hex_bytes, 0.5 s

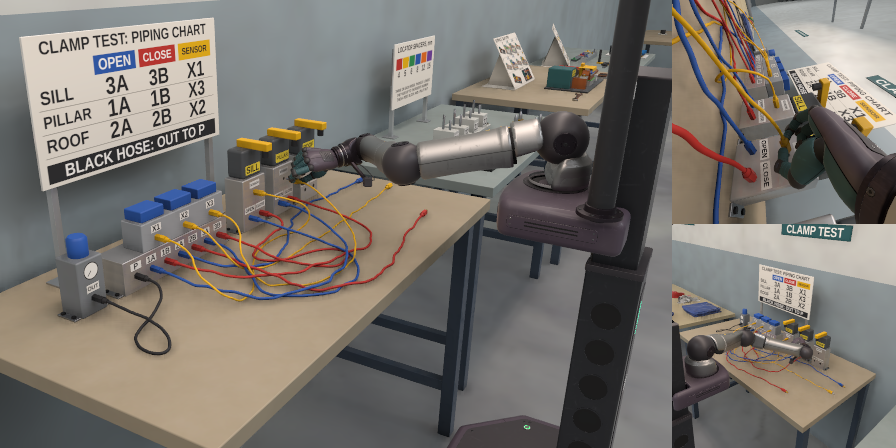R -111 577 1771, -80 60 8, -43 -47 -77, 3, tips 17 35 106, 19 59 108, 6 45 62, -10 43 56, -22 42 51. Base. Camera 671, 1 37 93, 100 -2 0

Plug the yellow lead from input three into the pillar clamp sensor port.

79F80586080F7FA80DFFF800800800800800800800800800800800800800800800800800800
